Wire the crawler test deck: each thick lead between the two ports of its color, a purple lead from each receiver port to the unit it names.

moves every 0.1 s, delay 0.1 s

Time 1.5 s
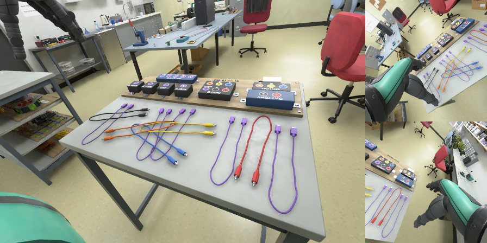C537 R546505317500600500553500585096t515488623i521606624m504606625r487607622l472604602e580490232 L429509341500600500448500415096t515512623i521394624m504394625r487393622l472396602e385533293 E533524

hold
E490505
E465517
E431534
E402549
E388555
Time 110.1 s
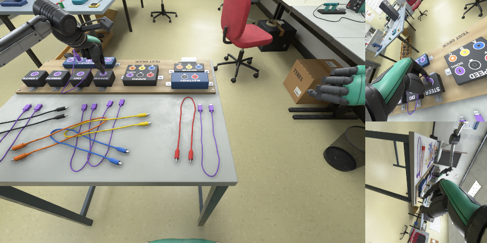C551 R580569334478557579404500473012t515527624i515566625m507543574r490540566l479539560e624541222 L422585383500600500517500401001t517465624i516442626m507455562r490457556l478459551e393547281 E500540

L496499498499500499500t501477491i504523490
L494498495500501496500t501478492i503522491
L492499492502502492500t501479492i502521491
L493500493502502494500t501480493
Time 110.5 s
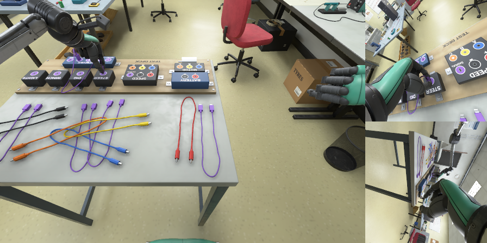C551 R580569334478557579404500473012t515527624i515566625m507543574r490540566l479539560e624541221 L422584382504600500516500401001t516465624i520442626m507455562r490457556l478459551e392547280 E500540

L497501496t502481493i498520491
L501503500i497519492
L501504501t505482494
L500505501
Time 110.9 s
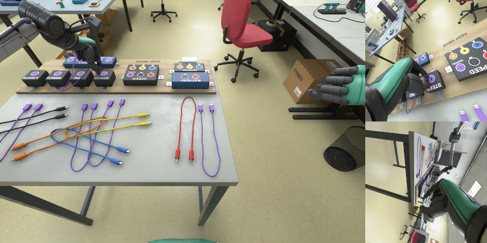C551 R580569334478557579404500473012t515527624i515566625m507543574r490540566l479539560e624541222 L421585380508600502515501401001t512465624i516442626m507455562r490457556l478459551e389548277 E500540

L499506500
L499506500
L499506500
L500504501500495499500
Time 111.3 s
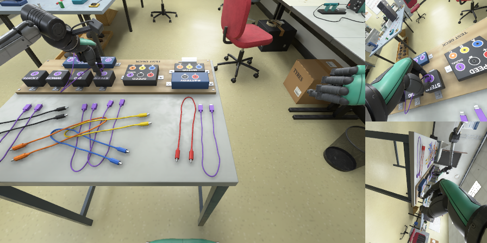C551 R580569334478557579404500473012t515527624i515566625m507543574r490540566l479539560e624541222 L421587381507600502515501401001t513465624i516442626m507455562r490457556l478459551e389549277 E500540

L500502500500491499500
L501501500500491500500
L501501500500494500500t503481494i503518493
L500501500500503500500
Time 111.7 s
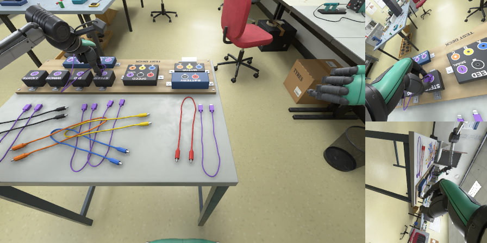C551 R580569334478557579404500473012t515527624i515566625m507543574r490540566l479539560e624541222 L421587381507600503524501403001t513465624i516442626m507455562r490457556l478459551e390549277 E500540

L500501500500512500500
L499501500500517500500
L500501500500515499500
L500501500500504499500
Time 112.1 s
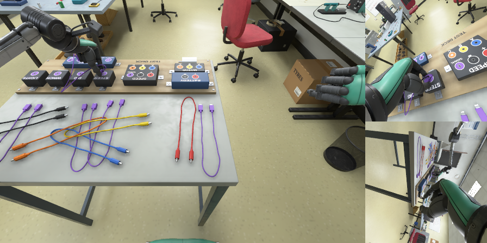C551 R580569334478557579404500473012t515527624i515566625m507543574r490540566l479539560e624541222 L421587381508600502509501400001t513465625i516442626m507455562r490457556l478459551e389549277 E500540

L500501500500493500500
L500501500500491500500
hold
hold
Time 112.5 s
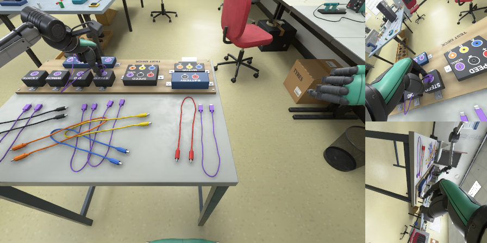C551 R580569334478557579404500473012t515527624i515566625m507543574r490540566l479539560e624541222 L421587381508600502514501401001t513465625i516442626m507455562r490457556l478459551e389549277 E500540

L500501500
hold
L500499500
L500494500499500498500
L499492500499500490500e496496498
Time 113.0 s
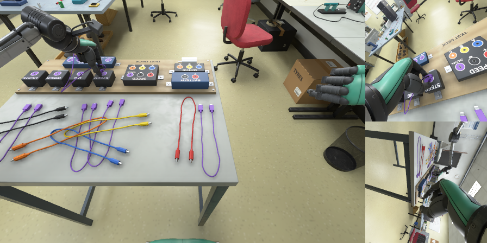C551 R580569334478557579404500473012t515527624i515566625m507543574r490540566l479539560e624541222 L421587381508600502514501401001t513465625i516442626m507455562r490457556l478459551e389549277 E500540

L497494500499501480500
L494497500499501472500
L495497500499501468500
L495498500499500468500t502481493
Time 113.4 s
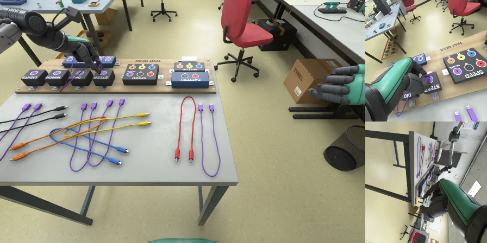C551 R580568334478557579404500473012t515527624i515566625m507543574r490540566l479539560e624541221 L421584380530595501513496401001t513465625i516442626m507455562r490457556l478459551e387549275 E500540

L496499501498501468500
L497501501498501468500
L498502502499501468500
L499504502499500472500
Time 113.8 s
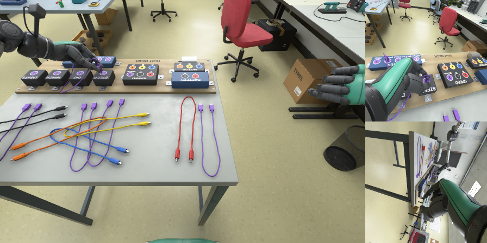C551 R580568334478557579404500473012t515527624i515566625m507543574r490540566l479539560e624541221 L420583381572569499509489401001t512465624i516442626m507455562r490457556l478459551e388555273 E500540

L500505504499500478500
L501505503500501486500
L501503502500500493500
hold
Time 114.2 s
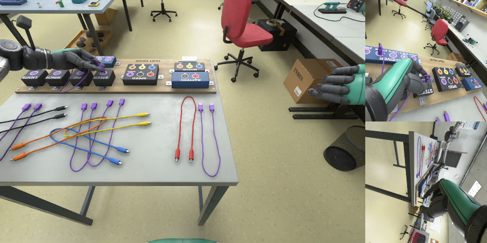C551 R580568334478557579404500473012t515527624i515566625m507543574r490540566l479539560e624541221 L421584382588547498505487401001t512465624i516442626m507455562r490457556l478459551e393560276 E500540

hold
hold
L500498500499499506500
L501495500499498511500
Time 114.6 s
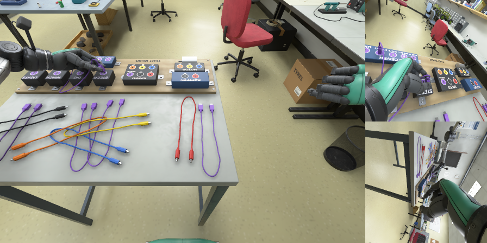C551 R580568334478557579404500473012t515527624i515566625m507543574r490540566l479539560e624541222 L421584382588547499506486401001t512465624i516442626m507455562r490457556l478459551e394560276 E500540

L501493499499497514500
L501495499499496514500
L500497500499496514500e490487495
L500498500499497513500
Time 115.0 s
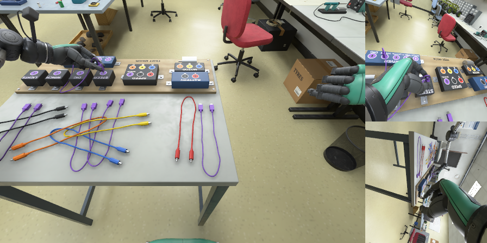C551 R580568334478557579404500473012t515527624i515566625m507543574r490540566l479539560e624541222 L421583382579561501512486402001t512465624i516442626m507455562r490457556l478459551e390558274 E500540

L500499500499498508500
hold
hold
hold
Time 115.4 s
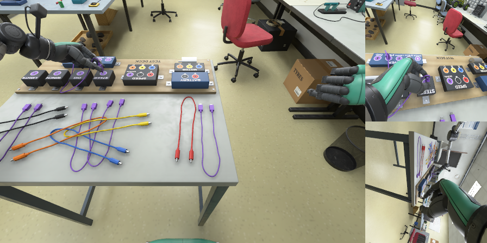C551 R580569334478557579404500473012t515527624i515566625m507543574r490540566l479539560e624541222 L421583382572570502516486402001t512465624i516442626m507455562r490457556l478459551e388554273 E500540

L500500499502496501500
L500501499503492502500
L500502498503493502500
L500502499
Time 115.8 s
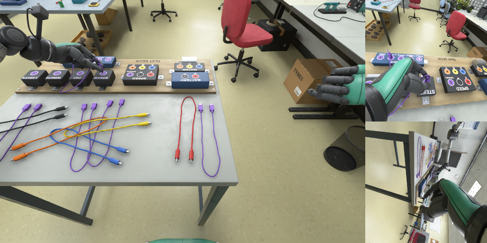C551 R580569334478557579404500473012t515527624i515566625m507543574r490540566l479539560e624541222 L421584382570571508523489403001t512465624i516442626m507455562r490457556l478459551e386555271 E500540

L500502500
L500503501
hold
L500503500
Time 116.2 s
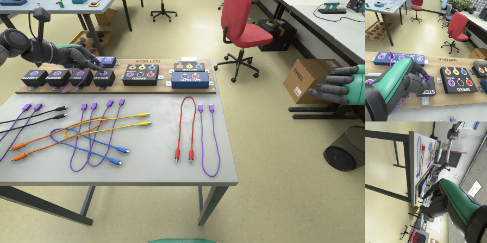C551 R580569334478557579404500473012t515527624i515566625m507543574r490540566l479539560e624541222 L421584382570571510524490403001t512465624i516442626m507455562r490457556l478459551e385555270 E500540

hold
hold
hold
L499502499
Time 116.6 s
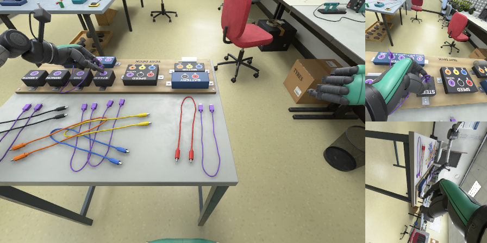C551 R580569334478557579404500473012t515527624i515566625m507543574r490540566l479539560e624541222 L421585383570571510524490403001t512465624i516442626m507455562r490457556l478459551e385555270 E500540

L499502498
L500502498499501500500
L500502498
L500502498
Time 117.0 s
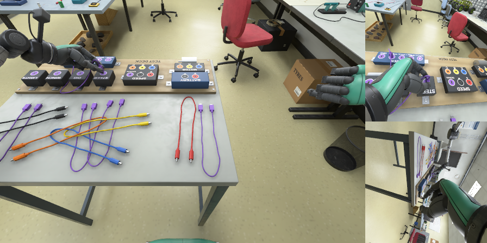C551 R580569334478557579404500473012t515527624i515566625m507543574r490540566l479539560e624541222 L421585382570571509523490403001t512465624i516442626m507455562r490457556l478459551e385555270 E500540

hold
L500502500
L500503501
hold
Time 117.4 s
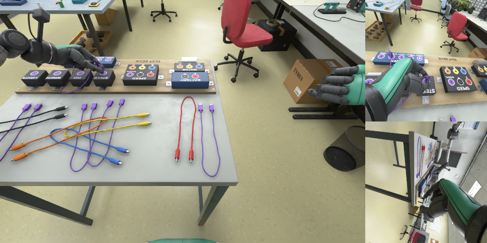C551 R580569334478557579404500473012t515527624i515566625m507543574r490540566l479539560e624541222 L421585382570571509523490403001t511465624i516442626m507455562r490457556l478459551e385555270 E500540

hold
L499503500499494501500
L500503500499489501500
L500503499500488501500
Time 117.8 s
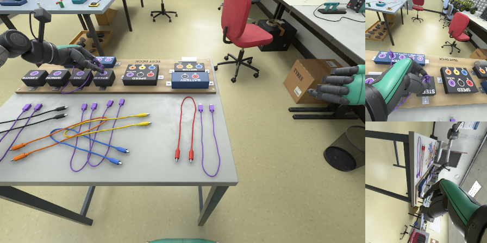C551 R580569334478557579404500473012t515527624i515566625m507543574r490540566l479539560e624541222 L421585382569571512528489404001t512465624i516442626m507455562r490457556l478459551e385555270 E500540

L500503499500491500500
L499503500499501500500
L499503501499512500500
L500503502499519500500
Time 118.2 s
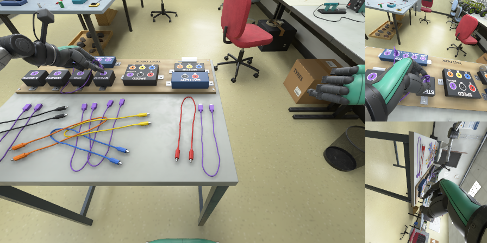C551 R580569334478557579404500473012t515527624i515566625m507543574r490540566l479539560e624541222 L421585382568571516533489406001t512465624i516442626m507455562r490457556l478459551e383555267 E500540

L500503502500520500500
L501503501500515500500
L500503500500508500500
L500503499500496501500
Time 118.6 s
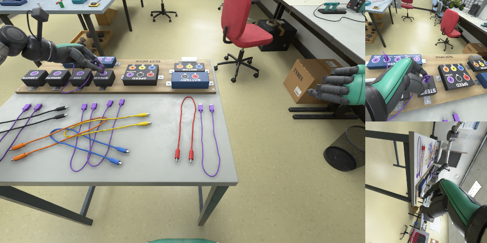C551 R580569334478557579404500473012t515527624i515566625m507543574r490540566l479539560e624541222 L421585382570571500511489401001t512465624i516442626m507455562r490457556l478459551e389555274 E500540

L499504499499487501500
L499504497499481501500
L500504498500482500500
L501504499500494500500e494496493
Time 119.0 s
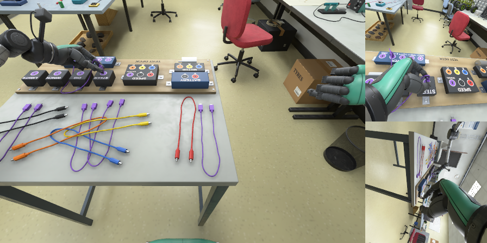C551 R580569334478557579404500473012t515527624i515566625m507543574r490540566l479539560e624541222 L420585382569572512528489405001t512465624i516442626m507455562r490457556l478459551e385555270 E500540

L500504501500507500500
L499504501499509500500
L500504500
hold
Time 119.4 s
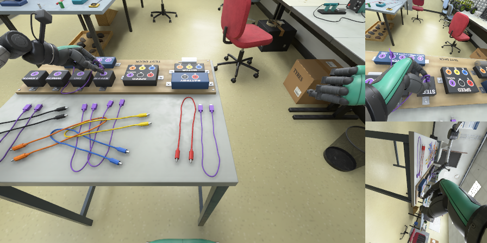C551 R580569334478557579404500473012t515527624i515566625m507543574r490540566l479539560e624541222 L421585383569571510525490404001t513465624i516442626m507455562r490457556l478459551e385555270 E500540

hold
L500500500
L500498500499501500500
L500497500499503500500
